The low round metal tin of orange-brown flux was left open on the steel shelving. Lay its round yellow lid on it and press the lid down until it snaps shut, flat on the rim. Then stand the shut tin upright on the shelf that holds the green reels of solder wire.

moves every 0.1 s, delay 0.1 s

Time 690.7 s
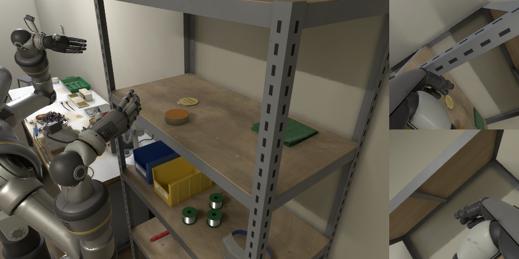C529 R449573419487488598592461507081t513490603i518589604m503590605r489590602l476588586e435668382 L386559531581492441442471424081t513510603i518411604m503411605r489410602l476412586e327629569

hold
R504502508496499499500
R510505520490497499500
R514507528485496499500
R515508531483496498500
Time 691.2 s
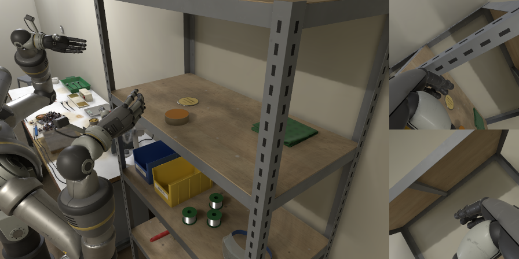C529 R452575425484497599591461514081t513490603i518589604m503590605r489590602l476588586e436666381 L385559531581492441442471424081t513510603i518411604m503411605r489410602l476412586e327629569

R515508533482496498500
R515508534482496498500
R514508534483496498500e509474493
R514508534483496498500e510473497
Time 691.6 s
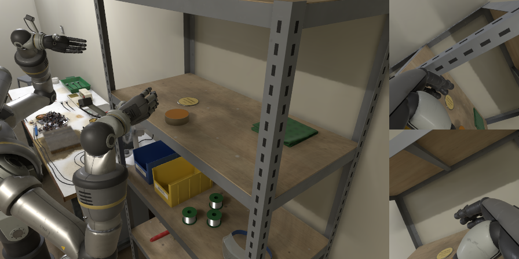C529 R458579439478524594588464530081t513490603i518589604m503590605r489590602l476588586e439657375 L385559531581492441442471424081t513510603i518411604m503411605r489410602l476412586e327629569

R514509534483496498500e511470500
R513509533483496498500e512471505
R512510535483496498500e513473512
R512511538484497498500e514476521
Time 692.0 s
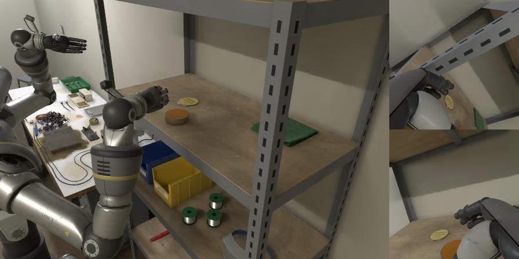C529 R464584454473548583585472544081t513490603i518589604m503590605r489590602l476588586e443644375 L386559531581492441442471424081t513510603i518411604m503411605r489410602l476412586e327629569

R512513542485499498500e515482531
R512515547487500498500
R512516549488501499500
R512516549489502499500
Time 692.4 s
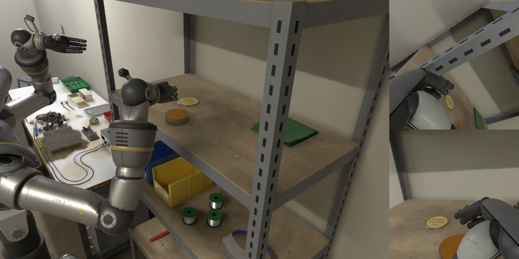C529 R469591472473566570583480551081t513490603i518589604m503590605r489590602l476588586e450636388 L386559531581492441442470424081t513510603i518411604m503411605r489410602l476412586e327629569

R510516549489502498500
R508517550489501498500
R508518550488501498500
R508518550488501498500
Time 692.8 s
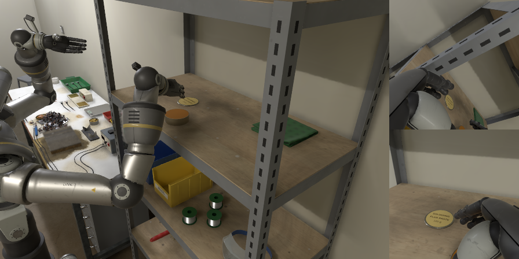C529 R474598493475577558584487553081t513490603i518589604m503590605r489590602l476588586e453631405 L386559531581492441442471424081t513510603i518411604m503411605r489410602l476412586e327629569

R507517549489502499500
R507516546490502499500
R506514541491501498500
R505512535492501498500
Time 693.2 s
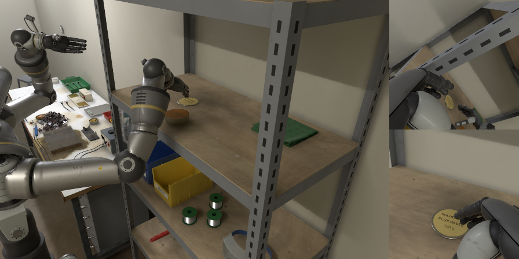C529 R477606513478587545585495553081t513490603i518589604m503590605r489590602l476588586e452624423 L386559531581492441442471424081t513510603i518411604m503411605r489410602l476412586e327629569

R504510527494501499500
R503508520496501499500
R502505512
R501502505499500500500
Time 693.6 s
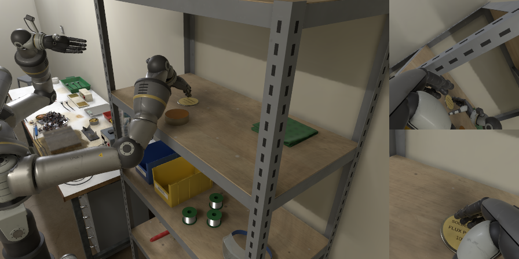C529 R479610524479590537585498552081t513490603i518589604m503590605r489590602l476588586e449620434 L386559531581492441442471424081t513510603i518411604m503411605r489410602l476412586e327629569

hold
hold
R499501500e499505503
R500507500e500509500
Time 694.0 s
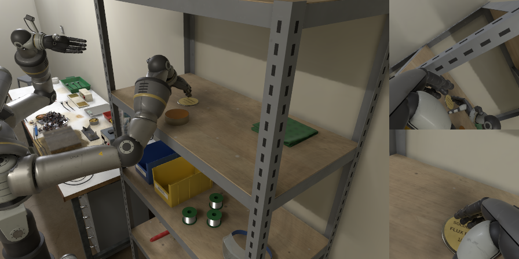C529 R479611525479591537585498552081t513490603i518589604m503590605r489590602l476588586e449619436 L386559531581492441442471424081t513510603i518411604m503411605r489410602l476412586e327629569

R500513501
R501513500
R499508499
R495505496
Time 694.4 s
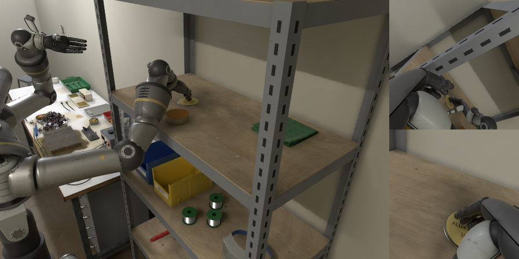C529 R479615525479591537585498552081t513490603i518589604m503590605r490590602l476588586e449623435 L386559531581492441442470424081t513510603i518411604m503411605r489410602l476412586e327629569

R491504493
R485503488r499496501
R479503484
R476503482r498494502
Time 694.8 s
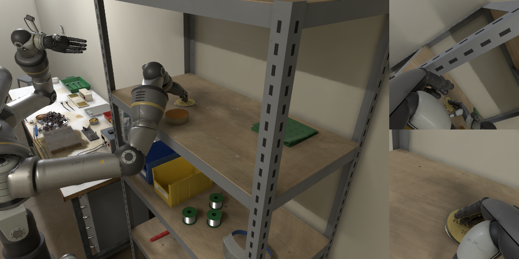C529 R473615520480591537585497552081t513490603i518589604m504591605r491594601l476588586e451626430 L386559531581492441442471424081t513510603i518411604m503411605r489410602l476412586e327629569

R475502481
R475502481r498493503
R475503481e502507487
R476503482r498492503e501508490
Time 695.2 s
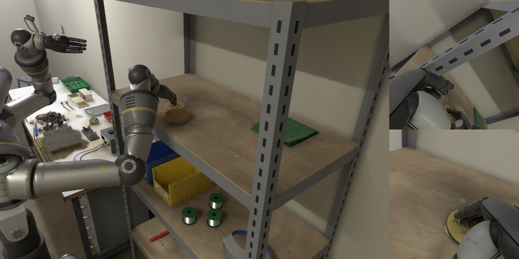C529 R463615513480591538585497552081t513490603i518589604m503590605r490593601l476588586e452628425 L386559531581492441442471424081t513510603i518411604m503411605r489410602l476412586e327629569

R477503483
R480503485r498491502
R484503487499499501500r497490502
R487505487499495496500r497490502
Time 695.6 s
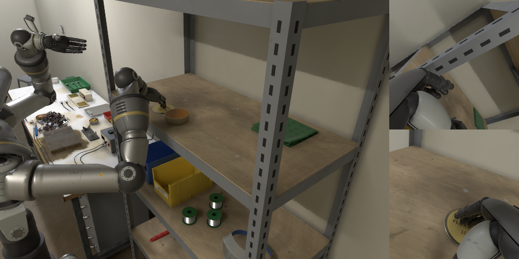C529 R455615506481591538585496552081t513490603i518589604m503590605r490592602l476588586e452631420 L385559531581492441442471424081t513510603i518411604m503411605r489410602l476412586e327629569

R490508485499491491500
R492509484500488489500r498492502
R493509484500488489500
R494509485499488489500
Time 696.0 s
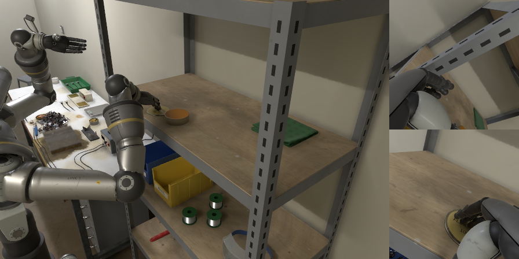C529 R450617499491593536574482565081t513490603i518589604m503590605r489590602l476588586e453634410 L385559531581492441442471424081t513510603i518411604m503411605r489410602l476412586e327629569

R495509485499488488500
R496509485500488488500r499492502
R496509485500487488500
R497508486499487488500
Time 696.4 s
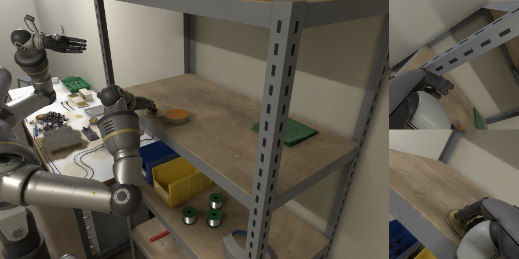C529 R449619494501593536559470575081t513490603i518589604m503591605r488589602l476588586e452636403 L385559531581492441442471424081t513510603i518411604m503411605r489410602l476412586e327629569

R497508487499488489500m500497501r500494502e496509479
R498507487500488489500
R499506488500489489500m500496501
R498505490499493493500m500495501r500496501
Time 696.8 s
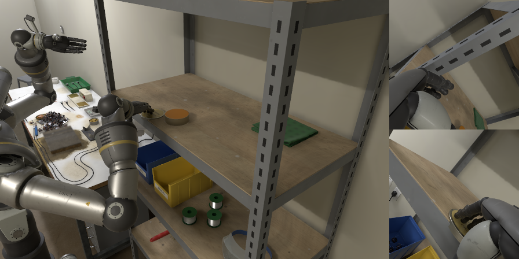C529 R448622488513591538535459584081t513489603i518590604m503592605r488587603l476588586e450640391 L386559531581492441442470424081t513510603i518411604m503411605r489410602l476412586e327629569

R496504492m500495501r501497501
R496503495r501498501
R497503496m501494501
R498503497i500498501r501499500
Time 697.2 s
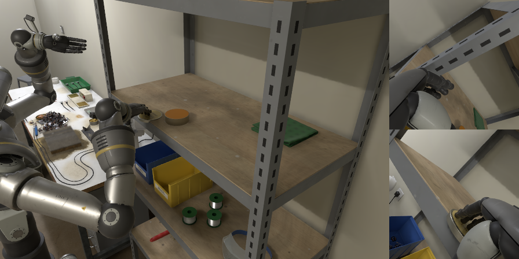C529 R447622485515591539532459585081t513489603i518590604m503592605r489588603l476588586e449639387 L385559531581492441442471424081t513510603i518411604m503411605r489410602l476412586e327629569

hold
Rm500493501r501499500
Rr501500500
hold
R499503499m500493501r500501499
R497503497r500501499
